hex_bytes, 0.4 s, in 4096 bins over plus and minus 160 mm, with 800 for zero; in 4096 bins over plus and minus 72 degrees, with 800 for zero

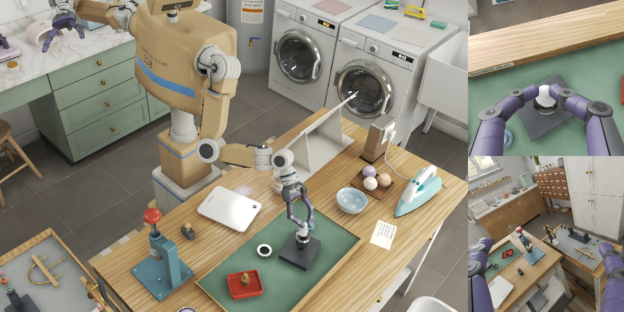R -591 773 1441, 17 27 -95, -94 34 -7, 126, tips 0 -74 146, 0 74 147. L 263 1215 1000, 34 74 -58, -86 0 -51, 10, tips 0 11 146, 0 -15 146. Base. Camera 1392, 1 67 74, 100 -2 0

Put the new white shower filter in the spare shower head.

8007F68048008008000008008008008008008007F47F580D7FE808800FFF800800800800800800800800800
